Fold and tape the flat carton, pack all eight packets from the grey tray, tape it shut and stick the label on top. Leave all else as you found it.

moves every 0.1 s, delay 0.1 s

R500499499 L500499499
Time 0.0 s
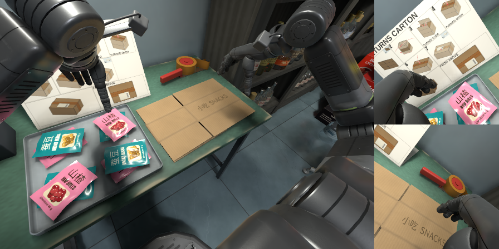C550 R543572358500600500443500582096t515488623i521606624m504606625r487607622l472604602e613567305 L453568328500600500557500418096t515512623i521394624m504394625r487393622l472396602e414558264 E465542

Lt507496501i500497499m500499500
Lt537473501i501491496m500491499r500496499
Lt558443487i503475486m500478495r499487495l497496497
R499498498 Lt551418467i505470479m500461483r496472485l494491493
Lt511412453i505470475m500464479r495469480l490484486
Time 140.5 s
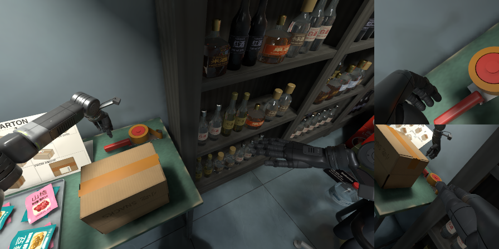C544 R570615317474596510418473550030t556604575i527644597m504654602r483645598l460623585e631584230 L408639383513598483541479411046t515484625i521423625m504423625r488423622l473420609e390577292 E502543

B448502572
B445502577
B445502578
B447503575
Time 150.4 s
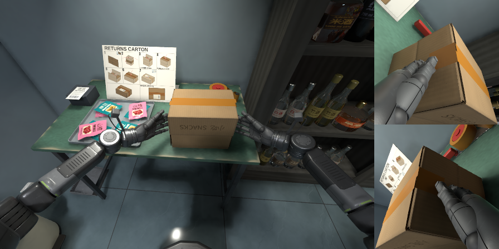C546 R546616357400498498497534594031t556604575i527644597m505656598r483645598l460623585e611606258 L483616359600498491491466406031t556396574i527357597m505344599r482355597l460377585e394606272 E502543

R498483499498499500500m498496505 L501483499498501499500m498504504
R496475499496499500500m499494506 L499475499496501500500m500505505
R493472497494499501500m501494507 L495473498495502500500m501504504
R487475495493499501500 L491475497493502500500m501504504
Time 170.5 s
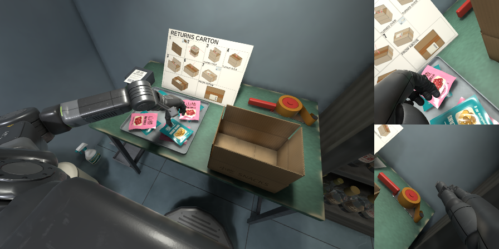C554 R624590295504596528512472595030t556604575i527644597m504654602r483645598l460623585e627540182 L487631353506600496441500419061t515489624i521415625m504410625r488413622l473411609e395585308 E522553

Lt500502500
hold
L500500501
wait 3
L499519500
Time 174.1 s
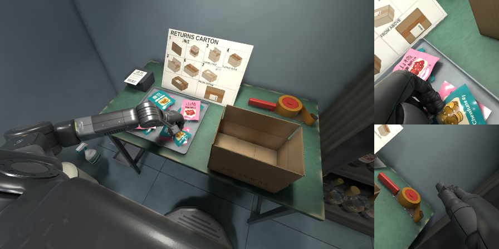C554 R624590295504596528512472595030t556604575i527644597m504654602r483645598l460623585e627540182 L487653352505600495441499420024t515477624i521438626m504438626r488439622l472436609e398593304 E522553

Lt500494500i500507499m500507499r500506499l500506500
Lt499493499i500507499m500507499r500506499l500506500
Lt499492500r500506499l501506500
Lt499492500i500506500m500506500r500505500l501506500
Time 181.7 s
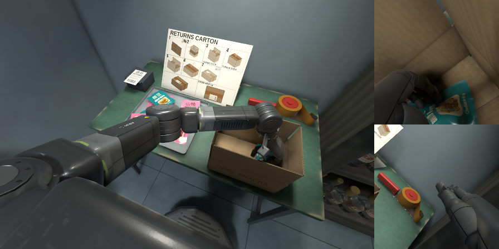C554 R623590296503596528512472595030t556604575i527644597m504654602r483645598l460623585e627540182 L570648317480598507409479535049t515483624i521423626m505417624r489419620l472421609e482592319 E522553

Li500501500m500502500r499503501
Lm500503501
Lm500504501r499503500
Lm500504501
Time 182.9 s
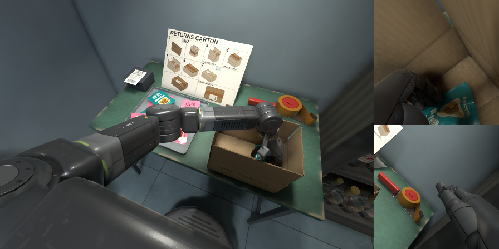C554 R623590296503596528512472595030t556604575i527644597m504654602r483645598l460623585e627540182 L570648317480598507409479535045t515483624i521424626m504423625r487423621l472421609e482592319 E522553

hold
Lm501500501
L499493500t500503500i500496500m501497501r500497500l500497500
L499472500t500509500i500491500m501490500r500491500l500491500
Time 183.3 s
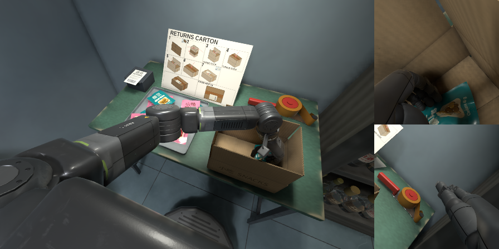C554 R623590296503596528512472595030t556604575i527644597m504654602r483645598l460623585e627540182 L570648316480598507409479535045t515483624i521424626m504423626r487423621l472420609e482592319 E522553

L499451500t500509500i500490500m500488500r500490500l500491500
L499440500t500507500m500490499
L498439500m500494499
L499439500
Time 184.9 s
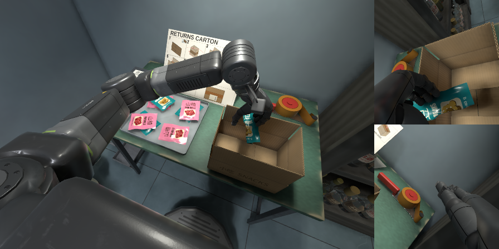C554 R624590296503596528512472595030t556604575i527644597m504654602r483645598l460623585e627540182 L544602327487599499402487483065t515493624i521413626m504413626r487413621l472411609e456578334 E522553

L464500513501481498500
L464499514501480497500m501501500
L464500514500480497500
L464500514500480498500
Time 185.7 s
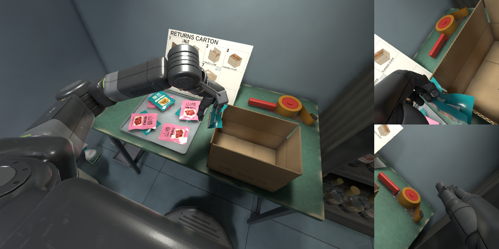C554 R624590295503596528512472595030t556604575i527644597m504654602r483645598l460623585e627540182 L516603339496600495426494433065t515493624i521413626m505414625r487413621l472411609e427580330 E522553

L464510514500481497500
L464519514500480497500
L464530514501480497500
L464539514501480498500
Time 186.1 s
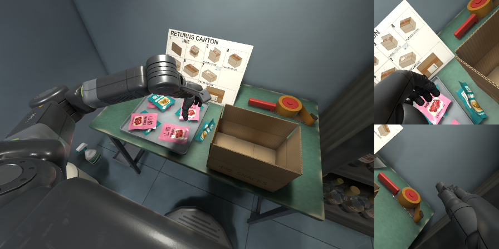C554 R624590295503596528512472595030t556604575i527644597m504654602r483645598l460623585e627540182 L500610345502600496451498413065t515493624i521413626m504413625r487413621l472411609e410582321 E522553

L465544513500480498500
L465547513500480497500
L468542512501482497500
L479526508501489499500
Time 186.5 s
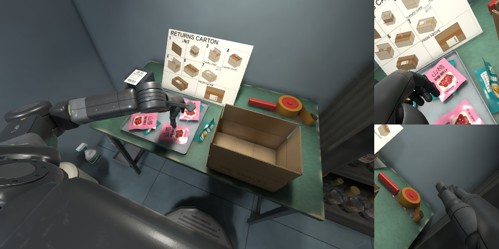C554 R624590295503596528512472595030t556604575i527644597m504654602r483645598l460623585e627540182 L488627350506600497473499404065t515493624i521413626m504413625r487413621l472411609e401584314 E522553

L493509503
L500501501
hold
hold
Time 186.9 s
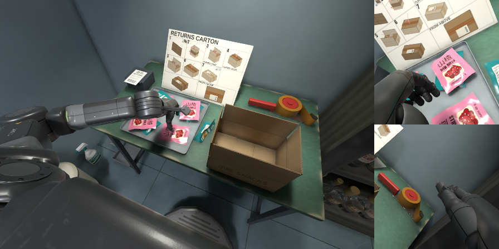C554 R624590295504596528512472595030t556604575i527644597m504654602r483645598l460623585e627540182 L484631351507600498480500402065t515493624i521413626m504413625r487413621l472411609e398585310 E522553

hold
hold
L500499501
L501500501
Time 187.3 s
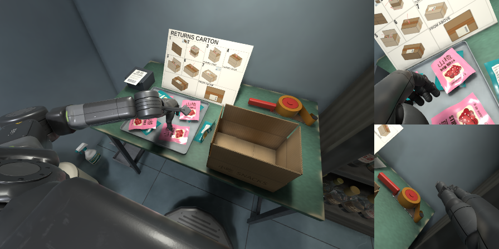C554 R624590295504596528512472595030t556604575i527644597m504654602r483645598l460623585e627540182 L484631351507600498479500402065t515493624i521413626m504413625r487413621l472411609e398585310 E522553

hold
hold
L499503501
L500520502e501505498
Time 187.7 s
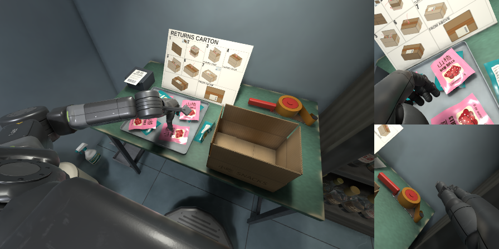C554 R624590295504596528512472595030t556604575i527644597m504654602r483645598l460623585e627540182 L485631351507600498479500402065t515493624i521413626m504413625r487413621l472411609e398585310 E522553

L501538503500499500500e503511496
L501545503
L501541503
L500532502
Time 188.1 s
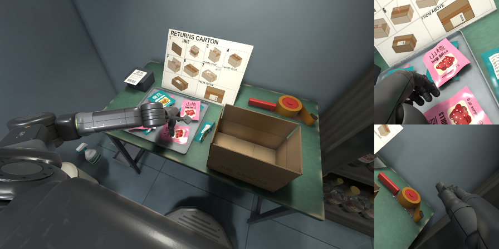C554 R624590295504596528512472595030t556604575i527644597m504654602r483645598l460623585e627540182 L485646352507600498480500402065t515493624i521413626m504413625r487413621l472411609e400589309 E522553

L500525500
L499513500
L500505500
hold
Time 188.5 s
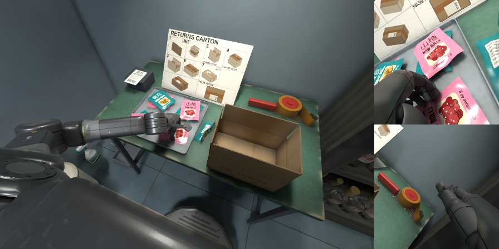C554 R624590295504596528512472595030t556604575i527644597m504654602r483645598l460623585e627540182 L485654352507600498480500402065t515493624i521413626m504413625r487413621l472411609e401594307 E522553

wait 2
Lt500495500i500505500m500505501r500505500l500504500
L500501500
L500502500m500505500r500505500l500504500
L500503500t500496500i500505500m500505500r500505500l500504500
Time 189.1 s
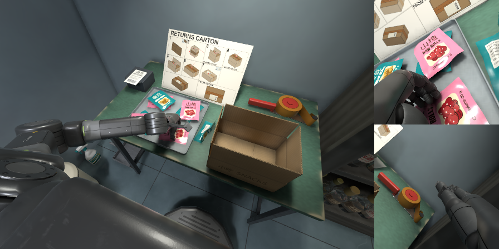C554 R624590295504596528512472595030t556604575i527644597m504654602r483645598l460623585e627540182 L485655352507600499480500402057t515490625i521417626m504417626r487417621l472415609e401594307 E522553

L499503500t500496500i500505500m500505500r500505500l500504500
L499503500t500496500i500505500m500505500r500505500l500504500
Lt500496500i500505500m500505500r500505500l500504500
Lt500496500i500505500m500505500r500505500l500504500
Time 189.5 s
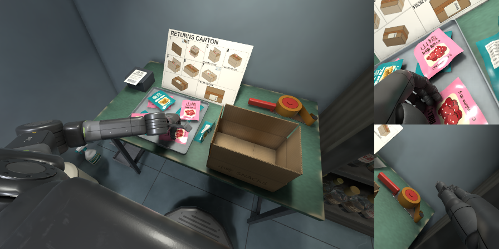C554 R624590296504596528512472595030t556604575i527644597m504654602r483645598l460623585e627540182 L485655353507600499480501402049t515486625i521423626m504421625r487422621l472420609e402594307 E522553

L499503499t500496500i500506500m500505500r500505500l500504500
Lt500495500i500506500m500505500r500505500l500504500
Lt500495500i500506500r500505500l500504500
L499504499t500495500i500506500m500504501r500505500l500504500
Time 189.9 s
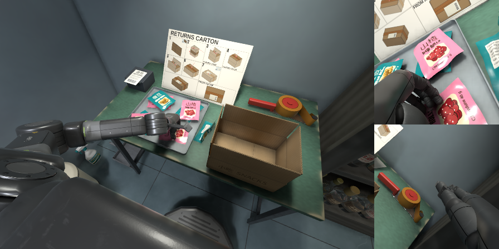C554 R624590296503596528512472595030t556604575i527644597m504654602r483645598l460623585e627540182 L485655353507600499480501402041t515483625i521430626m504425625r487428621l472425609e402594307 E522553

Lt501494500i500506500m500504501r500505500l500504500
L499503499i500507499m500505500r500505500l500505500
Lt500493500i500507500m500505500r500505500l500505500
Lt500493500i500507500m500501500r500505500l500505500
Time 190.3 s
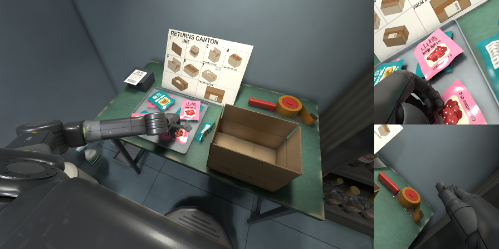C554 R624590296503596528512472595030t556604575i527644597m504654602r483645598l460623585e627540182 L485655353507600500480501402032t515479625i521437626m504428625r487435622l472431609e402594307 E522553

Lt500492499i500506500r500505500l500506500
Lt500492499i500508499r500505500l500506500
Lt500492499i500509499r500505500l500506500
Li500508499r500506500l500506500
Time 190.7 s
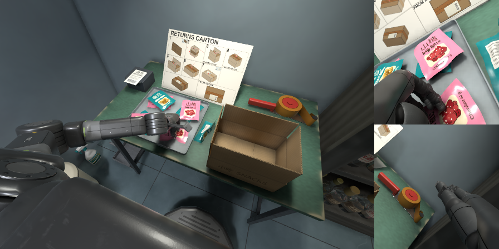C554 R624590296503596528512472595030t556604575i527644597m504654602r483645598l460623585e627540182 L485655353507600499480501402024t515473625i522442626m504428625r487439622l472437609e402594307 E522553

Lt500494500i499507499r500506500l500506500
Lt500494500i499507499r500506499l501506500
Lt500493499i500507498r500507499l501506500
Lt500492499i500506498r500507499l500506500
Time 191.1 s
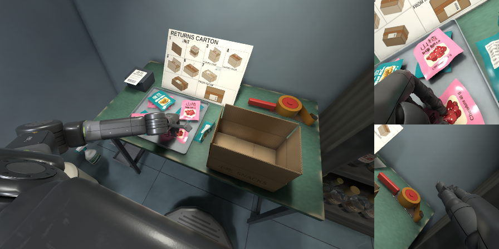C554 R624590296504596528512472595030t556604575i527644597m504654602r483645598l460623585e627540182 L485655353507600499480501402017t515470625i521448626m504428625r487445622l472445610e402594307 E522553

Lt500492499r500506500l500506500
L499502499t500495499i499502499m500501500r500496500l500497500
Lt500491497i499505498m500502499r501496500l500494499
L499503500t501487495i499508497m500504499
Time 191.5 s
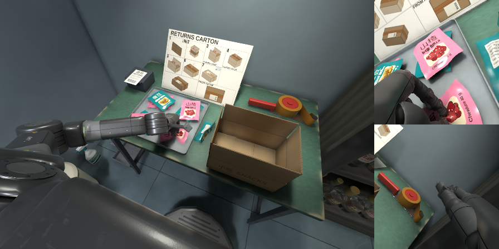C554 R624590296504596528512472595030t556604575i527644597m504654602r483645598l460623585e627540182 L485655353507600499480500402013t515467625i521449626m504428625r487448622l472448610e402594307 E522553

Lt501486495l500497500
Lt501487496
L499503500i499508497
hold
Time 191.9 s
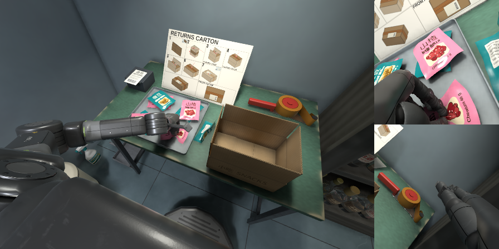C554 R624590296504596528512472595030t556604575i527644597m504654602r483645598l460623585e627540182 L485655353507600499480500402009t515464624i522449626m504431624r488446622l472443609e402594307 E522553

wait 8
L499503500
hold
hold
hold
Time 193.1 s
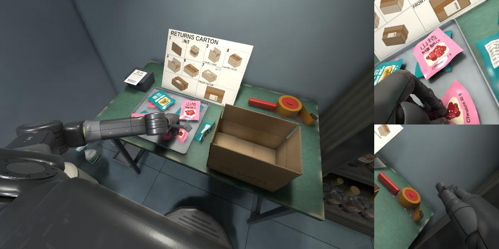C554 R624590296504596528512472595030t556604575i527644597m504654602r483645598l460623585e627540182 L485655353507600499480500402009t516464624i522449626m504431624r488446622l472443609e402594307 E522553

L499488500
L500475500499501500500
L502463500500504500500
L504458499500508501500
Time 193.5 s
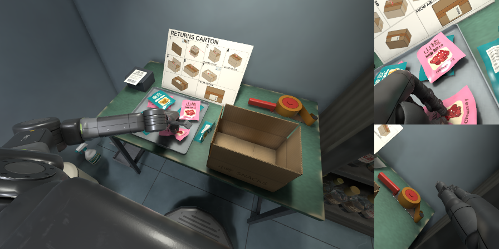C554 R624590295503596528512472595030t556604575i527644597m504654602r483645598l460623585e627540182 L486649352507600498479500402008t515463624i522449626m504432624r488446622l472443609e401592308 E522553

L507452498499513502500
L509452497499516503500
L506468498499512502500
hold
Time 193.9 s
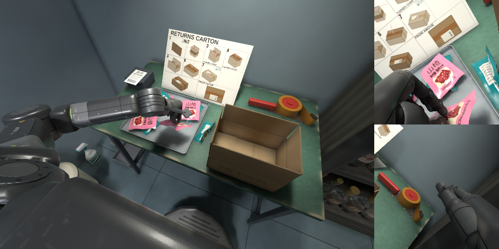C554 R624590295504596528512472595030t556604575i527644597m504654602r483645598l460623585e627540182 L488630351503600497462499408007t515463624i522449626m504432624r488446622l472443609e400585312 E522553

hold
hold
hold
hold
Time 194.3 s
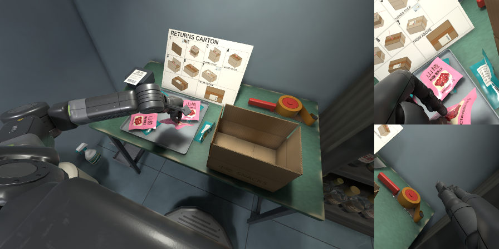C554 R624590295504596528512472595030t556604575i527644597m504654602r483645598l460623585e627540182 L489629351503600496460498408007t515462624i522449626m504432624r488446622l472443609e400584313 E522553

hold
hold
Li499508497
hold
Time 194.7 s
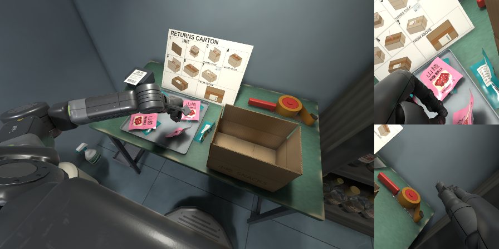C554 R624590295504596528512472595030t556604575i527644597m504654602r483645598l460623585e627540182 L489629351503600496460498408002t514458622i521451625m504432624r488446622l472443609e400584313 E522553

hold
Lt501501502i500502499m500503501r500505500l500505500
Li499499500r500503500l500504500
Lt501499502m500504501
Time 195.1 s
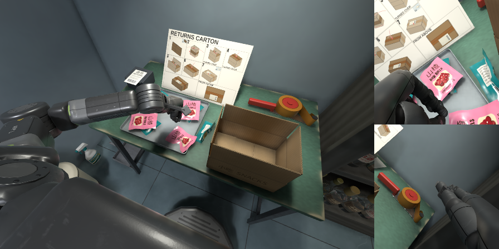C554 R624590295504596528512472595030t556604575i527644597m504654602r483645598l460623585e627540182 L489629351503600496460498408003t514460624i522451625m504433625r488448622l472446610e400584313 E522553

Lt501506500i500492500m500506500r500492500l500493500
L500502500500501500500t501512500i500487501m500499500r500490499l499485500
L500504499500503500500t501517500i500483501m500492500r500485500l500485500
L500506499500504499500t500519500i500480500m500486500r500485500l500485500
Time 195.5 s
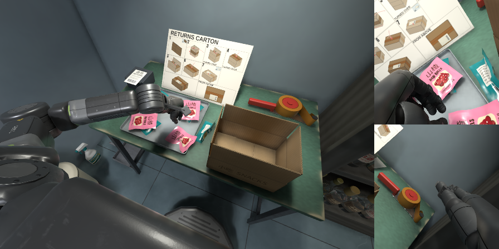C554 R624590295504596528512472595030t556604575i527644597m504654602r483645598l460623585e627540182 L489630351503600496459498409019t515470625i521438626m504434625r488439621l472435610e399584312 E522553

L500506500500504499500t500519500i500480499m500483500r500483501l501483500
L500506500500503499500t500519500i500480499m500483500r500480500l499479500
L501506499500504500500m500487500r500486500l501486500
L501506499500504500500r500489499
